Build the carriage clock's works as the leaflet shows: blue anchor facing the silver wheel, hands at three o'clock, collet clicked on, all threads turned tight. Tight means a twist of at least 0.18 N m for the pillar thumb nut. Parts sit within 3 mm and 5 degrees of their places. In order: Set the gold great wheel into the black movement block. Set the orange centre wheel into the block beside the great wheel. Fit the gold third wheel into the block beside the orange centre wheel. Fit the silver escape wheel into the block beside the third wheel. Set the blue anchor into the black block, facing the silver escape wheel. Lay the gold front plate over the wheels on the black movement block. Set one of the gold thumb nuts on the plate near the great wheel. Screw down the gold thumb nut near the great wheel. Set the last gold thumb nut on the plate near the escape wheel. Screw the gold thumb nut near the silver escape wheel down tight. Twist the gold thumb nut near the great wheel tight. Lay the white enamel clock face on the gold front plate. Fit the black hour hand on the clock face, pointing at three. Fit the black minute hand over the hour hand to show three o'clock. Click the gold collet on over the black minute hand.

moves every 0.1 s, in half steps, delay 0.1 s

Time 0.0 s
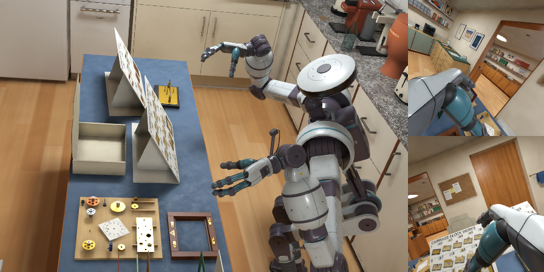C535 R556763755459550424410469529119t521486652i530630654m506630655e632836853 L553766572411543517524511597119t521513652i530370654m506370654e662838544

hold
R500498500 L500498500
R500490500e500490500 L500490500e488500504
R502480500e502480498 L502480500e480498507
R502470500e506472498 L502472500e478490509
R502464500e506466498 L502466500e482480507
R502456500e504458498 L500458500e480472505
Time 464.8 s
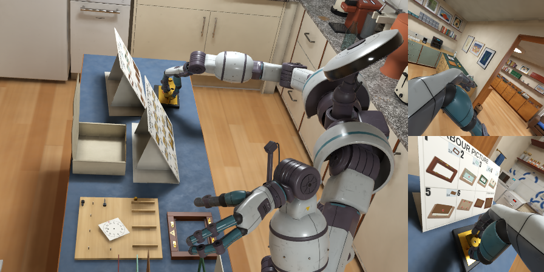C535 R507827794497600502429496570032t521532653i533584655m509584655e643765761 L525695448410543504509511599119t521514652i530370654m506370654e610783449

hold
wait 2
R501500497
R502502496
hold
hold
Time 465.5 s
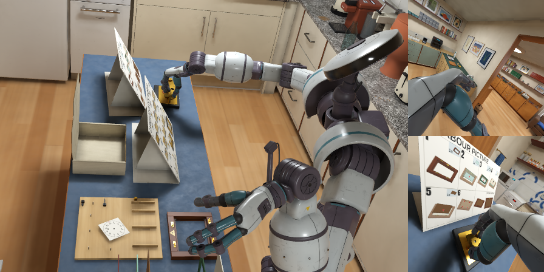C535 R508827793497600502428496570032t521532653i533584655m509584655e643765761 L525695448410543504509511599119t521514652i530370654m506370654e610783449

hold
Rt500503500i500496500m500496500
Rt500505500i500495500m500495500
Ri500494500m500495500
Rt500504500i500494500m500495500
Rt500504500i500494500m500495500
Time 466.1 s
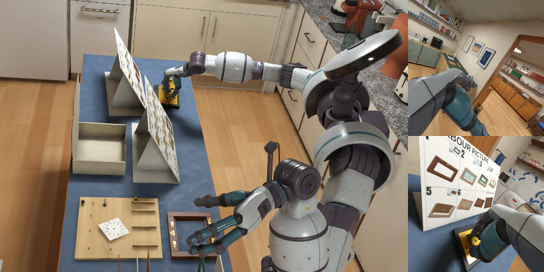C535 R508828793497600502428496570022t522536653i533578655m509579655e643765761 L525695448410543504509511599119t521514652i530370654m506370654e610783449

Rt500504500i500497500m500498500
Rt499500500
Rt501510497i499493498m500494497
Rt502521493i498488496m499489495
Rt503529489i497484494m499485493
hold
Ri498484494m499485494
Rt503521493i498488496m499487495
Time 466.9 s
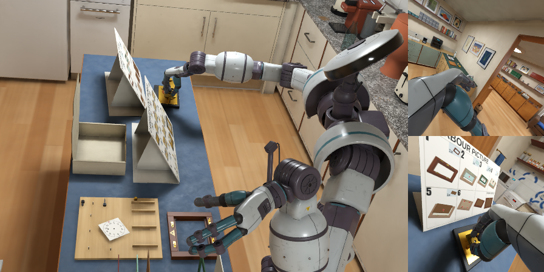C535 R508827793497600503428496570009t521544651i533573654m509575654e643765761 L525695448410543504509511599119t521514652i530370654m506370654e610783449

Rt502517493i499490496m499487494
Rt503518493
R498502501
hold
hold
hold
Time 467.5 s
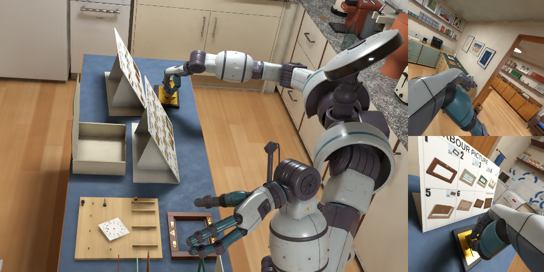C535 R508826793497600502429496570002t522549650i534568653m509574654e643765761 L525695448410543504509511599119t521514652i530370654m506370654e610783449

R500500500
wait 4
Rt501510496i499498498m500494496
Rt500494501i500508501m500503499
Rt499485503i501513502m500509500
Rt499483503i500514502m500510501
Rt499483503m500507501
Rt500494500
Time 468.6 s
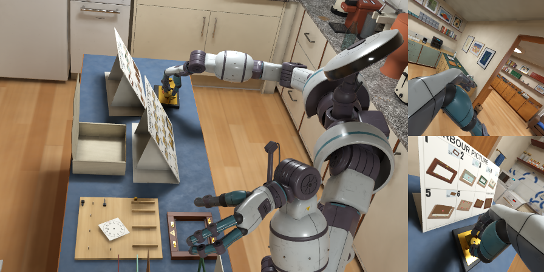C535 R508826793497600502429496570027t521535653i534582654m509582654e643765761 L525695448410543504509511599119t521514652i530370654m506370654e610783449

Rt501500500
hold
Rt500502500
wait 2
R502510499
R503518498
hold
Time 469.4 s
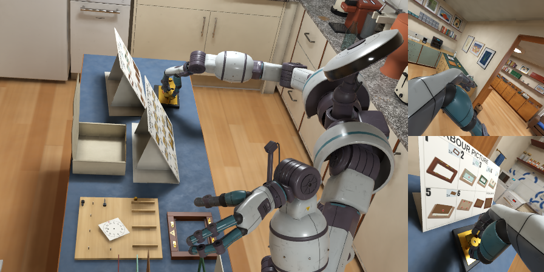C535 R508827793497600502428496570030t521533653i533584654m509583654e643765761 L525695448410543504509511599119t521514652i530370654m506370654e610783449

hold
R500500500
hold
hold
hold
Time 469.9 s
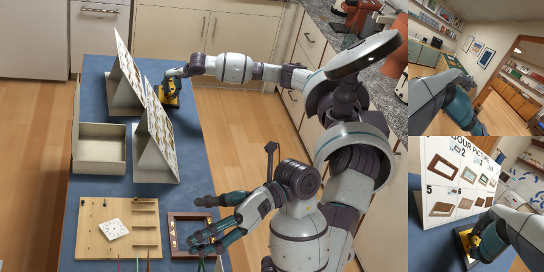C535 R508829793497600502428496570030t521533653i533584654m509583654e644766761 L525695448410543504509511599119t521514652i530370654m506370654e610783449

R498500501
R498500504
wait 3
Rt500503500i500497500m500497500
Rt500505500i500496500m500495500
Ri500496500
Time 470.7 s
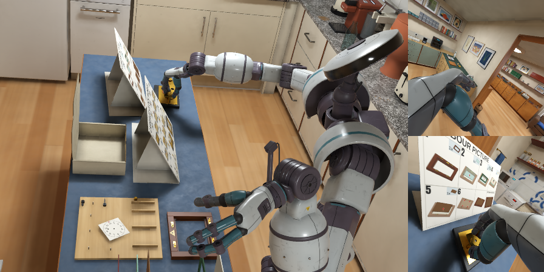C535 R508829793497600502429496570029t521533653i533583654m509583654e643766760 L525695448410543504509511599119t521514652i530370654m506370654e610783449

Rt500504500i500496500m500495500
Rt500499500i500496500m500495500
Ri500496500m500495500
Ri500495500m501500500
Rt501507499i500498500m500498499
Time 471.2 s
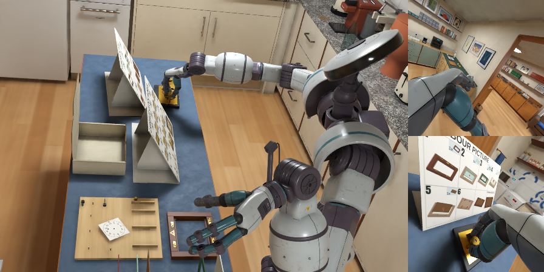C535 R508829794497600503428496570020t521536653i534576655m509576655e643766760 L525695448410543504509511599119t521514652i530370654m506370654e610783449

Rt502518495i499494497m499493496
Rt503527491i498489495m499488494
Rt502520494i498491497m499491496
Rt501521493i498490497m499490496
Rt501523492i498489496m499489495
Rt501519494i499491497m500492497
Rt501521494m500491497
R501500502500504500500t501525491i498488496m500489495
R501500502500512500500t502528490i498487496m499487495
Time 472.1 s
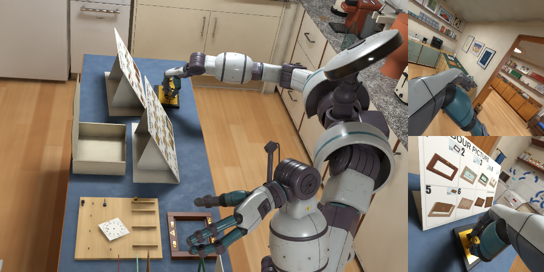C535 R508829793497600502429496570016t522539653i534575654m509575654e643766760 L525695448410543504509511599119t521514652i530370654m506370654e610783449

R500500500500520500500
R500500500500522500500
R500500500500522500500t502524492i498488496m500490496
R498500501502522499500t504526491i497487495m500490495
R498500501502520499500t504527490m500489494
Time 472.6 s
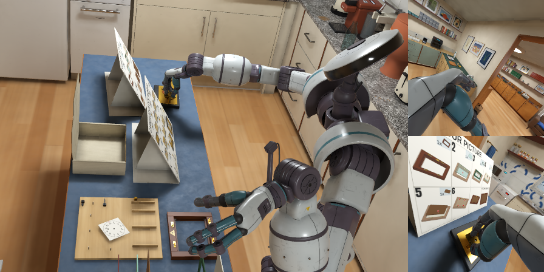C535 R508829793497600502440496580014t520540653i534575654m508573654e641769759 L525695448410543504509511599119t521514652i530370654m506370654e610783449

R501500502500514500500t505527490
R501500502500510500500t506527490
R501500502499508498500
R501500502499508498500
R501500502500508500500t508527490
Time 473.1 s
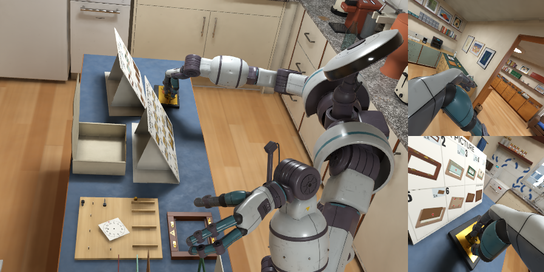C535 R508829793498600503450497587014t517540652i534575654m508574654e638772757 L525695448410543504509511599119t521514652i530370654m506370654e610783449

R500500500500498500500
hold
hold
R501500502t509527490
hold
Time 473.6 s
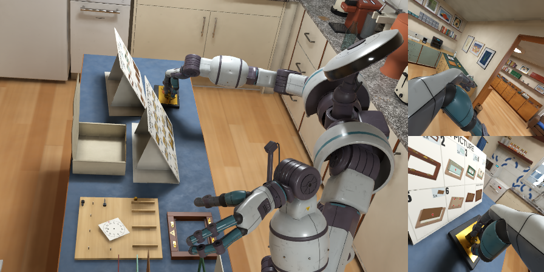C535 R508829793498600502450497587014t518540652i534575654m508574654e638772757 L525695448410543504509511599119t521514652i530370654m506370654e610783449

R501500502500504500500
R502500503500510500500
R502498503502514499500
R502498503502512499500t510527490i497487495
hold
hold
